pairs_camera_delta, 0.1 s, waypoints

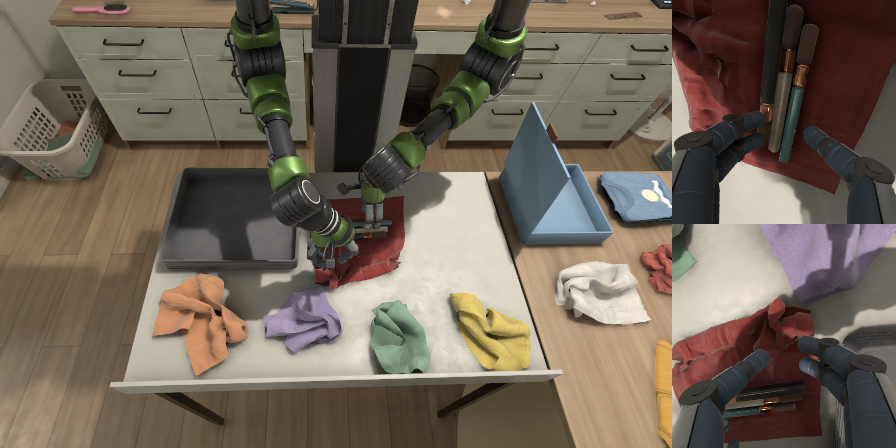R -10 82 900, -3 55 83, -100 1 -4, 28, tips 0 -23 146, 12 22 147, -12 22 147. L 82 -22 984, -4 64 77, -17 -76 62, 38, tips 0 28 146, 12 -27 147, -12 -27 147. Base. Camera 868, 3 -55 -83

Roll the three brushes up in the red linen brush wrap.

R: position x=-6 y=-29 z=+11 rotation rx=-0.3 ry=-0.2 rz=-0.4 grip=+1 thumb thumb_x=+0 thumb_y=+0 thumb_z=+0 index index_x=+0 index_y=+0 index_z=+0 middle middle_x=+0 middle_y=+0 middle_z=+0 | L: position x=+14 y=-11 z=+1 rotation rx=+0.2 ry=-7.5 rz=-9.4 grip=-7 thumb thumb_x=+0 thumb_y=-4 thumb_z=-1 index index_x=+0 index_y=+2 index_z=-1 middle middle_x=+0 middle_y=+3 middle_z=-1 | base forward=-1 left=+0 turn_left=+0.0
